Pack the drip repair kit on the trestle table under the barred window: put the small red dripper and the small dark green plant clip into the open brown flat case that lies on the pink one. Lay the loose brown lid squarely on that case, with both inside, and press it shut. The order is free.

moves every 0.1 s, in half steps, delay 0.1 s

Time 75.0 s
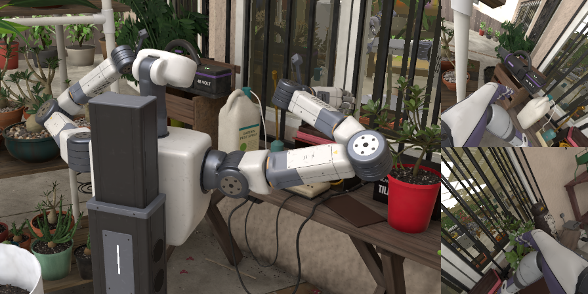C521 R587614662528535589596493473096t515488623i521606624m504606625r487607622l472604602e591621559 L455615730580549535542495410096t515512623i521394624m504394625r487393622l472396602e364644694

hold
R500496500 L500496500
R500484500e500484500 L500484500e500484500
R500466500e500466500 L500466500e500466500
R500452500e500452500 L500450500e502452501
R500442500e496444499 L500442500e504448501
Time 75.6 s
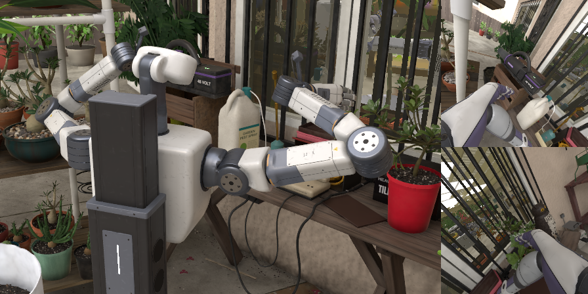C521 R587610662528535589596493473096t515488623i521606624m504606625r487607622l472604602e591617559 L455611730580549535542495410096t515512623i521394624m504394625r487393622l472396602e365640694

R500448500e498448499 L500448500e504452501
R500452500e500454500 L500454500e500454500
R500456500e502456501 L500456500e500454500
R500452500e500452500 L500452500e500452500
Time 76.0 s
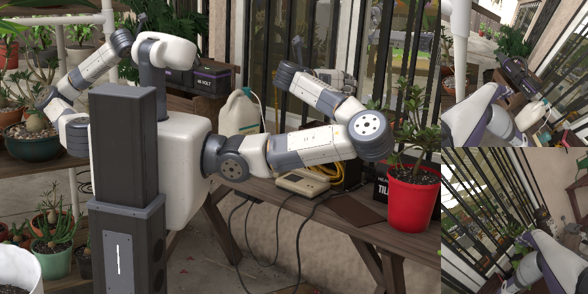C521 R587600662528535589596493473096t515488623i521606624m504606625r487607622l472604602e591607559 L455601730580549535542495409096t515512623i521394624m504394625r487393622l472396602e365630694

R500454500e500452500 L500452500e500452500
R500458500e502458501 L500458500e496456499
R500472500e504470501 L500472500e493466497
hold
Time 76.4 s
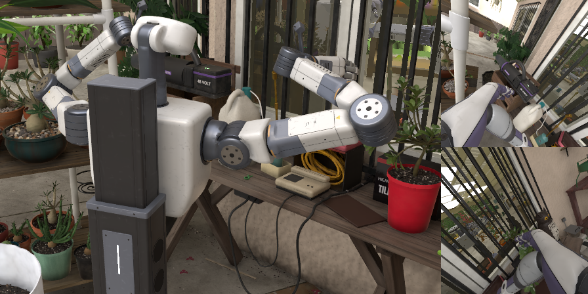C521 R587591662528535589596493473096t515488623i521606624m504606625r487607622l472604602e591598559 L455591730580549535542495409096t515512623i521394624m504394625r487393622l472396602e365621694

hold
hold
hold
hold
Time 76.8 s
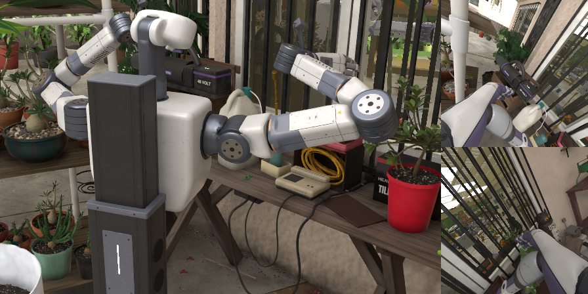C521 R587589662528535589596493473096t515488623i521606624m504606625r487607622l472604602e591596559 L455590730580549535542495410096t515512623i521394624m504394625r487393622l472396602e364619694

hold
B500500497
B501501487
B502502475
B502502462
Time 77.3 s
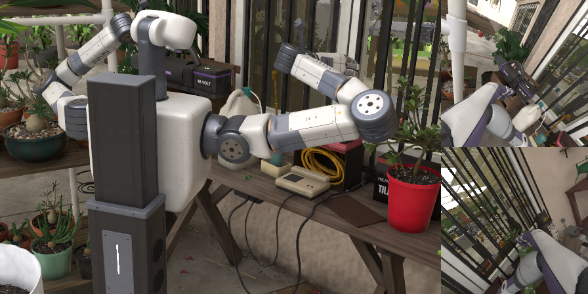C521 R588589660529535589596493471096t515488623i521606624m504606625r487607622l472604602e591596557 L457590730580549534541495409096t515512623i521394624m504394625r487393622l472396602e366619695

B503503451
B503504442
B504505434
B504505428
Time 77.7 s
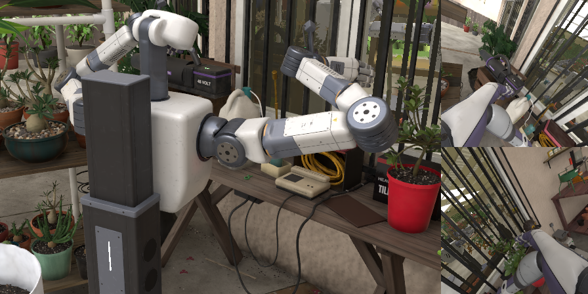C521 R597589642541535584591493458096t515488623i521606624m504606625r487607622l472604602e585596540 L477590730584549522528495404096t515512623i521394624m504394625r487393622l472396602e381619708

B504506426
B504506424
B503506424
B502506428
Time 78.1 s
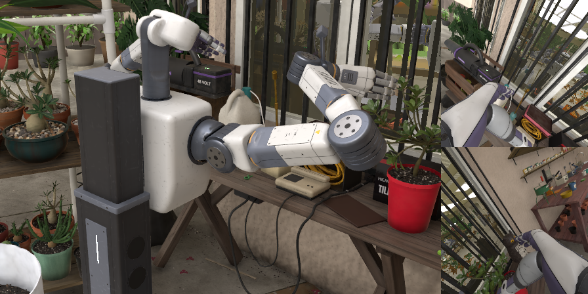C521 R604589612559535573579493439096t515488623i521606624m504606625r487607622l472604602e570596515 L507590724587549502505495400096t515512623i521394624m504394625r487393622l472396602e409619725

B502505433
B502505440
B501505449
B501504459
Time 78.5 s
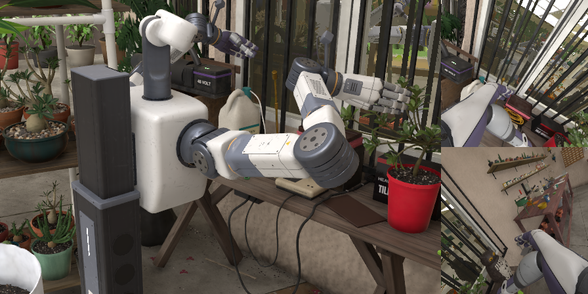C521 R604589583573535559565493424096t515488623i521606624m504606625r487607622l472604602e550596495 L532590712586549485485495401096t515512623i521394624m504394625r487393622l472396602e436619733

B501502470
B500501483
B500501493
B500502493
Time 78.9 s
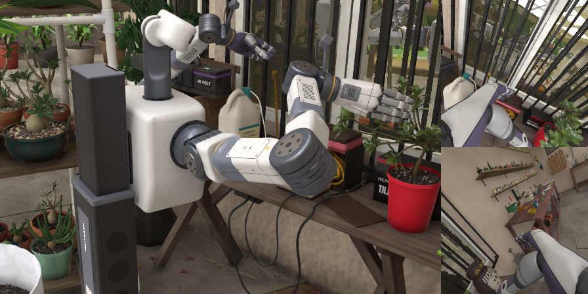C521 R602589570578535552558493419096t515488623i521606624m504606625r487607622l472604602e540596487 L542590706584549477476495403096t515512623i521394624m504394625r487393622l472396602e449619735

B500505484
B501508472
B501511461
B501514453
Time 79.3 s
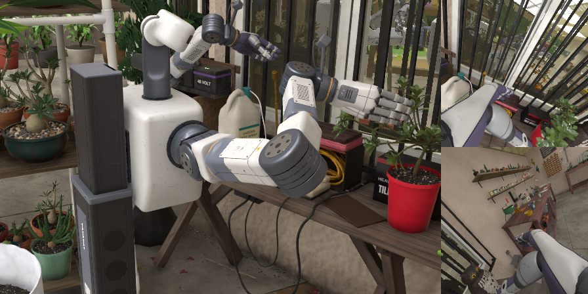C521 R599589564580535548553493416096t515488623i521606624m504606625r487607622l472604602e534596485 L546590703583549473471496404096t515512623i521394624m504394625r487393622l472396602e455619737

B501517445
B500520437
B498522431
B497523427
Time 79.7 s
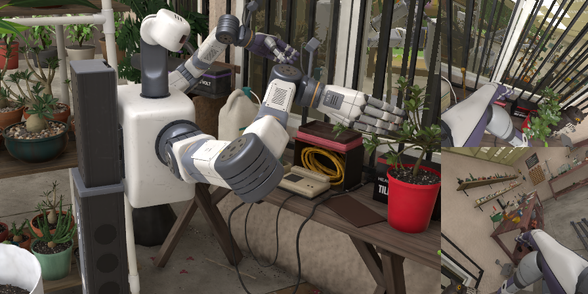C521 R589589547587535534539493408096t515488623i521606624m504606625r487607622l472604602e512596479 L560590692577549459456495410096t515512623i521394624m504394625r487393622l472396602e475619741

B497524422
B495525421
B493525419
B492524421
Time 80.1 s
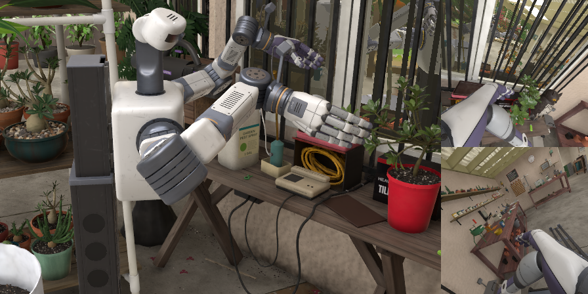C521 R568589525593535513517493402096t515488623i521606624m504606625r487607622l472604602e477596477 L573590673566549443436495423096t515512623i521394624m504394625r487393622l472396602e501619740

B490523422
B489521425
B490519431
B490517436
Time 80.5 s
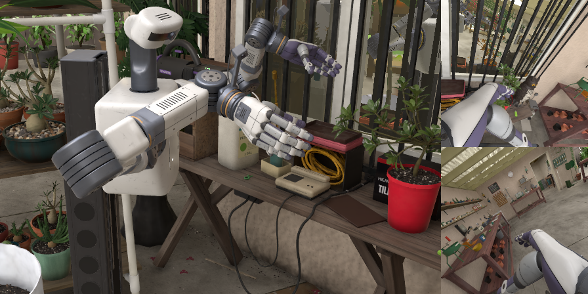C521 R539589508593535491493493400096t515488623i521606624m504606625r487607622l472604602e440596483 L578590651550549429420495440096t515512623i521394624m504394625r487393622l472396602e525619732

B489514442
B491511451
B493509460
B494507469
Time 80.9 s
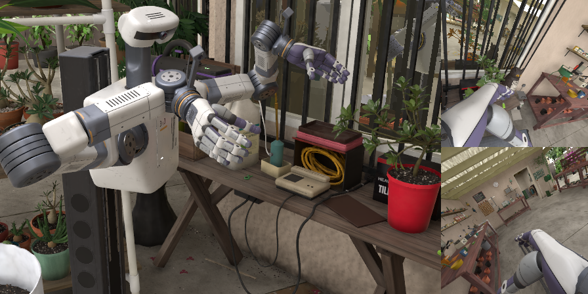C521 R514589499590535475476493403096t515488623i521606624m504606625r487607622l472604602e412596491 L578590633537549421411496455096t515512623i521394624m504394625r487393622l472396602e539619722

B495504479
B498502490
hold
hold
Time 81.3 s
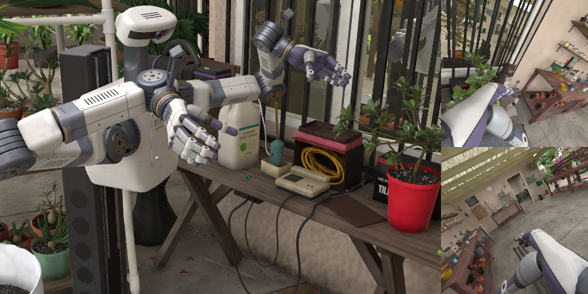C521 R503589496588535469469493405096t515488623i521606624m504606625r487607622l472604602e401596496 L576590625532549419408496461096t515512623i521394624m504394625r487393622l472396602e545619718

hold
hold
hold
hold
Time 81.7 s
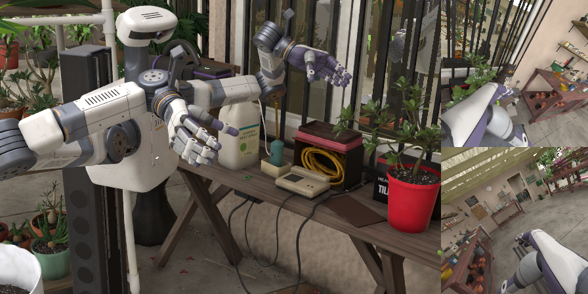C521 R504589496588535469469493405096t515488623i521606624m504606625r487607622l472604602e401596496 L577590625532549419408496461096t515512623i521394624m504394625r487393622l472396602e544619718

hold
Le507512488
Re500500500 Le516532470
Le522548453
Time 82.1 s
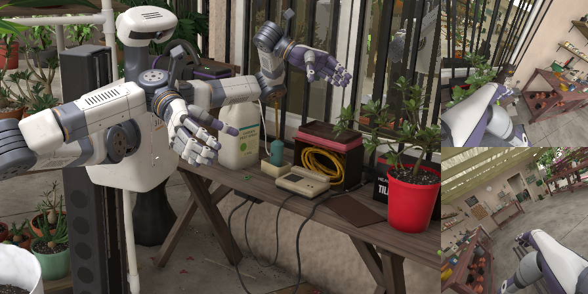C521 R504589496588535469469493405096t515488623i521606624m504606625r487607622l472604602e401596496 L577590626532549419408496461096t515512623i521394624m504394625r487393622l472396602e545620717

Le523550440
Le520550435
Le517546432
Le512540445
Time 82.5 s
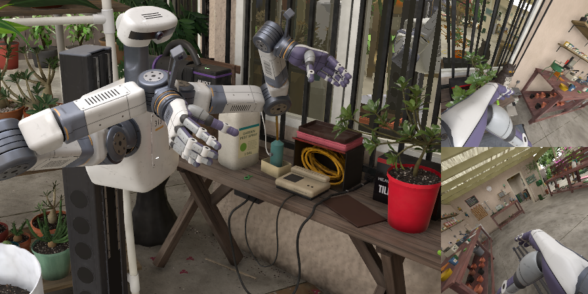C521 R504589496588535469469493405096t515488623i521606624m504606625r487607622l472604602e401596496 L577590625532549419408495461096t515512623i521394624m504394625r487393622l472396602e549629706

hold
hold
hold
hold
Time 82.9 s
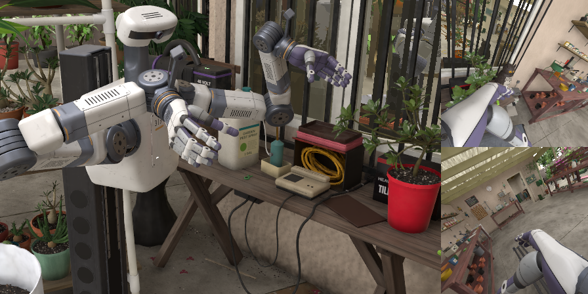C521 R504589496588535469469493405096t515488623i521606624m504606625r487607622l472604602e401596496 L577590625532549419408495461096t515512623i521394624m504394625r487393622l472396602e551634699

hold
hold
Li499500500m500507500r500502500
Li497500500m500533494r500520501l501508504
Li495500500m501556473r501552487l503537506
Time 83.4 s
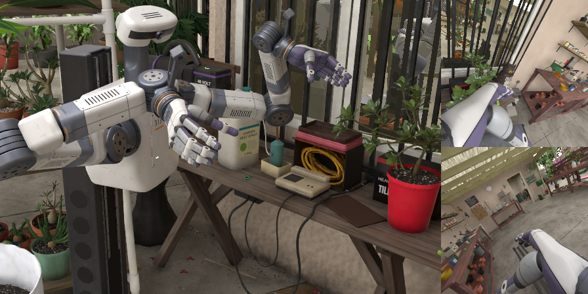C521 R504589496588535469469493405096t515488623i521606624m504606625r487607622l472604602e401596496 L577590625532549419408495461096t515512623i521394624m504398625r487395622l472396602e551634699

Li495500500m502552456r502563458l507561486
Lm502529460r502544447l507555457
Lm501509477r502516459l505528452
Lm501503492r501502485l501504471
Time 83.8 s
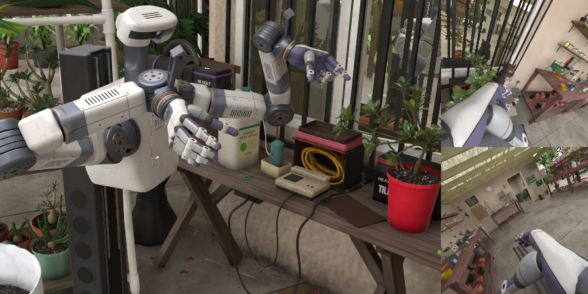C521 R504589496588535469469493405096t515488623i521606624m504606625r487607622l472604602e401596496 L577590625532549419408495461072t515512623i515395624m506455582r489460577l480461579e551634699

Lm500501494l500499491
Lm500500496r500500498l500500498
Lr500499496l500500498
hold
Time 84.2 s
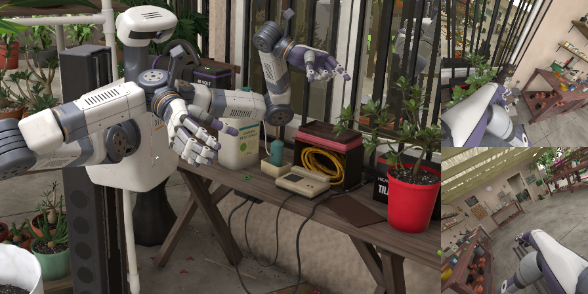C521 R504589496588535469469493405096t515488623i521606624m504606625r487607622l472604602e401596496 L577590625532549419408495461071t515512623i515395624m506457575r490461569l479461561e551634699

L499500502t500496501i500508501
L501508515502500501500t500488501i500517498e493500523
L501516530504498501500t500489501i500516497e485498550
L502530556505498504500t500488499i500515488e467494594
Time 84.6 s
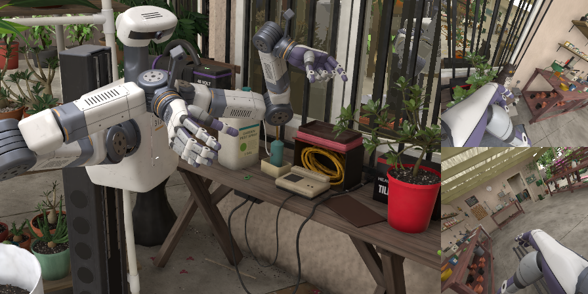C521 R504589496588535469469493405096t515488623i521606624m504606625r487607622l472604602e401596496 L577591627532550419408496461057t515505624i515408624m506457575r490460566l479461559e550634701

L503540578506498507500t500490494i501513485e445488629
L503550593508496507500t500488487i501510487e429494631
L503552599510496508500t500488484i500503494
L504556602510496508500t500490487i500501498
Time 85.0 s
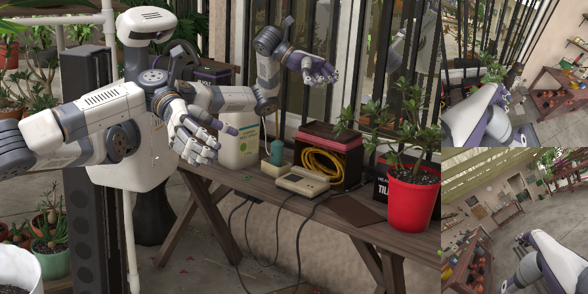C521 R504589496588535469469493405096t515488623i521606624m504606625r487607622l472604602e401596496 L578599643532555423409494458034t516490616i516424608m506457575r490460566l479461559e541633723

L505556600510496508500t500495498i501505499m500500499e408514598
L504544585509496505500t500500499i500501500m500500499e417506578
L501532565507498505500t500499499m500499500
L503528550507498505500m500500501
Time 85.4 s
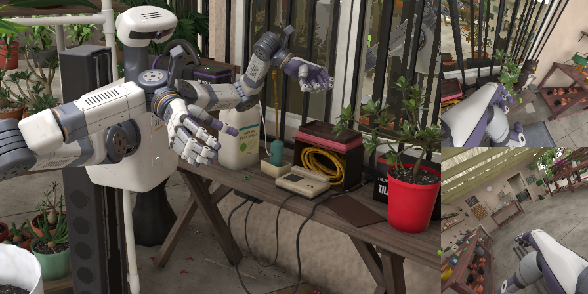C521 R504589496588535469469493405096t515488623i521606624m504606625r487607622l472604602e401596496 L578609661531561427411492456027t516484609i516426607m506457574r490460566l479461559e523635742

L503528548507498505500e429470552
L501526548505498504500
L501526549506496502500
L500530551505496504500
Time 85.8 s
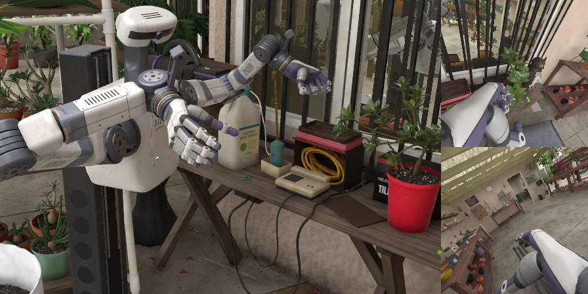C521 R504589496588535469469493405096t515488623i521606624m504606625r487607622l472604602e401596496 L578614671530564430411492455026t516482607i516424608m506457575r490460566l479461559e510631752

L502534552505496504500
L501542566507494505500
L496554584509490505500
L490564595508488507500
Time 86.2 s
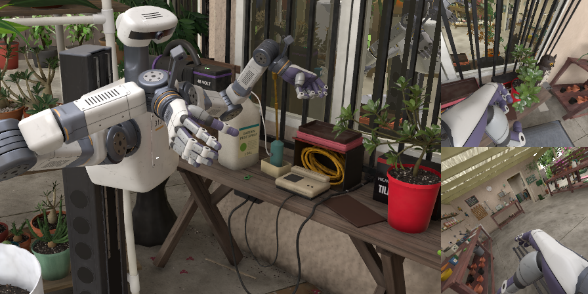C521 R504589496588535469469493405096t515488623i521606624m504606625r487607622l472604602e401596496 L578622683531568433413491451026t516482607i516424608m506457575r490460566l479461559e508647749

L488570596508486507500
L485572591508482507500
L480574588509480505500
L475576584507478505500
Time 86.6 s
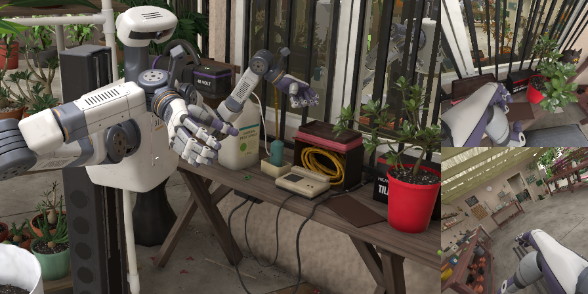C521 R504589496588535469469493405096t515488623i521606624m504606625r487607622l472604602e401596496 L576636702534572440419490442026t516482607i516424608m506457575r490460566l479461559e500665744

L472578581507476505500
L467580577505474504500e421558472
L464582574505472504500
L459584570503468503500
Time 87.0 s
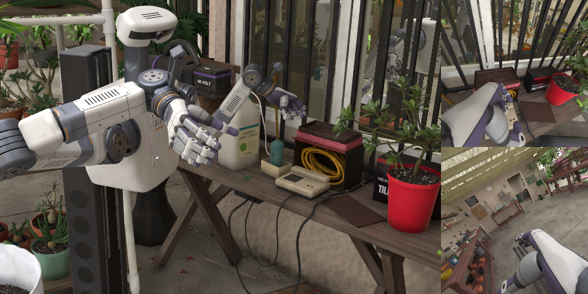C521 R504589496588535469469493405096t515488623i521606624m504606625r487607622l472604602e401596496 L570652719541575449430490429026t516482607i516424608m506457575r490460566l479461559e486678738

L456586565503466503500
L452588559504464501500
L449588556504462501500
L446588552502462501500
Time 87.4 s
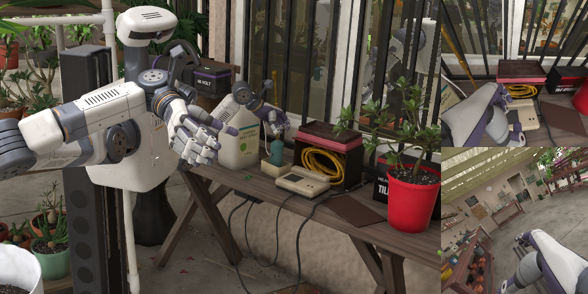C521 R504589496588535469469493405096t515488623i521606624m504606625r487607622l472604602e401596496 L561669732551577461449491414026t516482607i516424608m506457575r490460566l479461559e468689729

L448584549502460501500
L450582547501460503500e432524430
L453578544501460503500e446518435
L457572540500460504500
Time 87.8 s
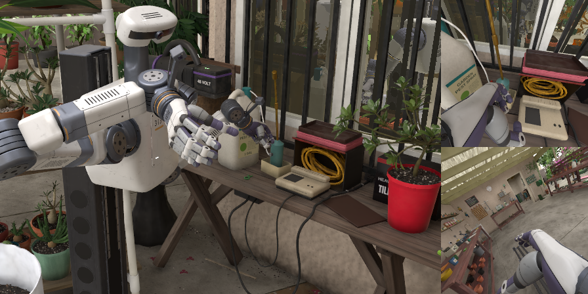C521 R504589496588535469469493405096t515488623i521606624m504606625r487607622l472604602e401596496 L551686743559578477474491404026t516482607i516424608m506457575r490460566l479461559e453696714

L459568536502460505500
L464562533502460507500
L467556530501460509500
L473550526499462508500
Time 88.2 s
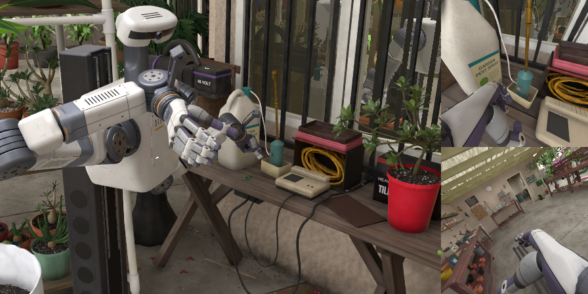C521 R504589496588535469469493405096t515488623i521606624m504606625r487607622l472604602e401596496 L543699751560580494501491400026t516482607i516424608m506457575r490460566l479461559e447699702

L476544525499462508500e529518457
L480536520498462510500e543518460
L484528513499462515500e549514471
L490520509499462515500e555510484
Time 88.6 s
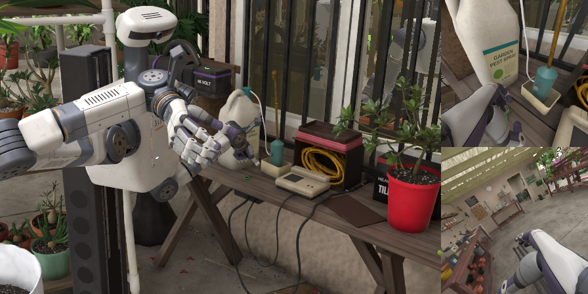C521 R504589496588535469469493405096t515488623i521606624m504606625r487607622l472604602e401596496 L538708756554584508528491404026t516482607i516424608m506457575r490460566l479461559e452703693

L496514505497462514500e559508492
L499510504496462516500
L499508502496464516500
L499510502496464516500
